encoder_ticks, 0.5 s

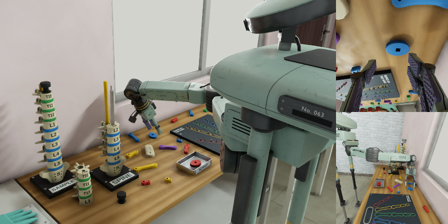R joints 44 95 -97 74 -109 98 -55, 839 -201 52, 1 -49 -87, 99 -9 6, 59. Torso joints 612. Base. Camera -213 674 720, 68 -62 -39, -66 -75 3
2552,3129,942,2893,808,3168,1419,59,612,0,0,2048

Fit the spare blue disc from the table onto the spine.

2536,3124,937,2864,801,3154,1402,59,612,0,0,2048
